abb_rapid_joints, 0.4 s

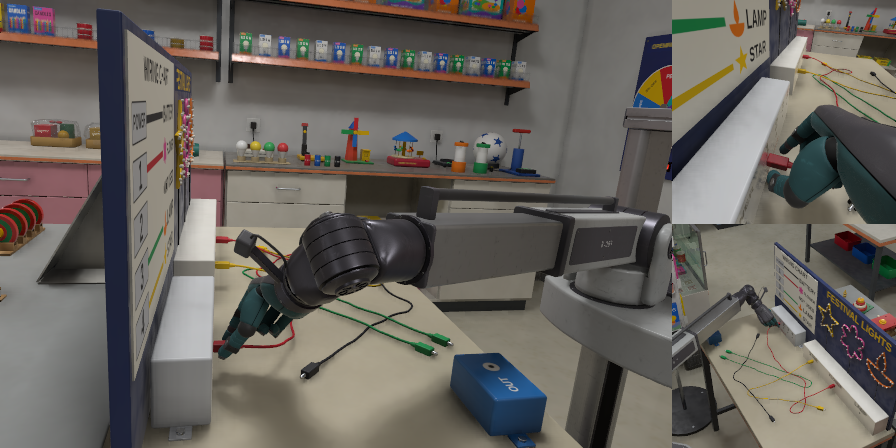R joints -22 95 292 -48 -91 132, 861 157 52, 54 -11 -84, -20 -98 0, 8, tips 16 28 121, 15 70 123, 7 32 75, -8 29 68, -17 30 60. Torso joints 470. Base. Camera 934 773 363, -31 -92 -23, -95 30 7
MoveAbsJ [-22.0,94.6,291.6,-48.0,-90.9,132.3], vmax, fine, tool0;
g_MoveTo 8.3;
Set_thumb [15.7,27.6,121.0];
Set_index [14.9,69.5,123.0];
Set_middle [6.7,32.3,75.3];
Set_ring [-7.9,29.2,67.9];
Set_little [-17.5,30.0,60.4];
Set_torso [469.6];
Set_base [0.0,0.0,0.0];

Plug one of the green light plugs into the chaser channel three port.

MoveAbsJ [-22.7,96.4,278.0,-48.1,-92.7,131.5], vmax, fine, tool0;
g_MoveTo 12.0;
Set_thumb [15.3,24.8,121.6];
Set_index [14.9,70.2,122.6];
Set_middle [6.7,34.6,82.5];
Set_ring [-8.3,30.8,77.3];
Set_little [-17.6,32.2,69.6];
